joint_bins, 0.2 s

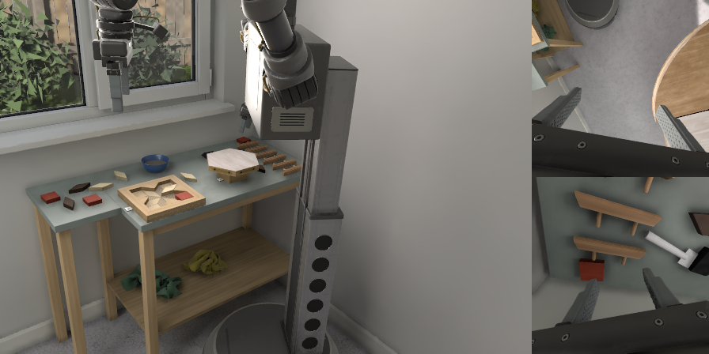R joints 37 94 -140 77 25 9 125, 49 -776 106, 20 -12 -97, 53 85 0, 65. L joints -25 143 36 99 -79 46 131, 466 404 602, 0 0 -100, 0 100 0, 110. Torso joints 893. Base. Camera 336 1384 892, -17 -89 -43, -99 16 6

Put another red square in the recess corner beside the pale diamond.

84 94 118 72 170 122 209 150 128 128 128 128 128 128 128 255 128 128 128 128
